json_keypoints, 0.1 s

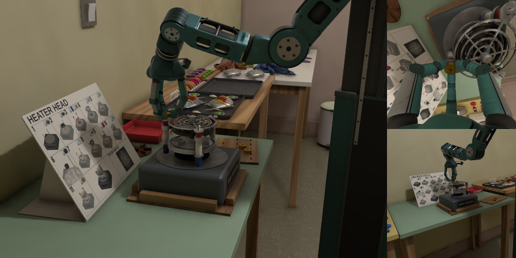R 239 -473 204, 1 1 -100, 54 84 1, 20, tips 0 -20 152, 15 8 152, -16 9 152. Base. Camera 1165 191 517, -81 -51 -30, -53 85 1
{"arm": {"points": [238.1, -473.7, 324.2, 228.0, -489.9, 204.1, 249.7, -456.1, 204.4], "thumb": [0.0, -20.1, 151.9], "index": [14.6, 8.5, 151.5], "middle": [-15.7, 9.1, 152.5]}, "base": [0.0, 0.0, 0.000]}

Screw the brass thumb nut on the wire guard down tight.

{"arm": {"points": [238.5, -474.5, 325.1, 227.3, -480.0, 205.1, 249.6, -468.2, 205.1], "thumb": [0.0, -10.8, 148.4], "index": [4.2, 2.8, 146.3], "middle": [-2.5, 0.5, 145.9]}, "base": [-0.1, 0.0, 0.000]}
